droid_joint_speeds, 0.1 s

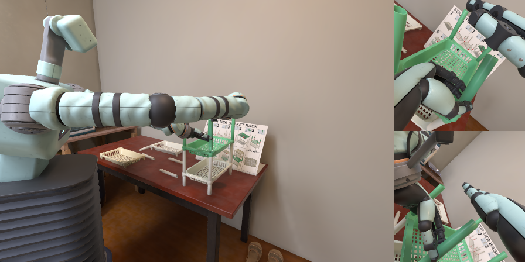R joints 98 41 -70 38 -56 93 67, 669 -83 928, -4 46 -89, -8 88 47, 25, tips 47 87 62, 22 120 82, 4 129 86. L joints 90 9 -65 70 44 -115 -138, 676 -88 879, 87 -38 -31, -27 -90 35, 12, tips 12 -24 104, 19 -50 105, 4 -49 105. Torso joints 133. Base. Camera 310 -812 1109, 38 90 -24, 92 -38 2

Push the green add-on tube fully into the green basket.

[0.00, 0.00, 0.00, 0.00, 0.00, 0.00, 0.00, 0.69, 0.000, 0.000, 0.000, 0.000, 0.000, 0.000, 0.000, 0.000, 0.000, -0.03, 0.02, -0.03, 0.01, -0.06, 0.07, 0.04, 1.00, 0.000, 0.000, 0.000, 0.000, 0.000, 0.000, 0.000, 0.000, 0.000, 0.000, 0.000, 0.000, 0.00]
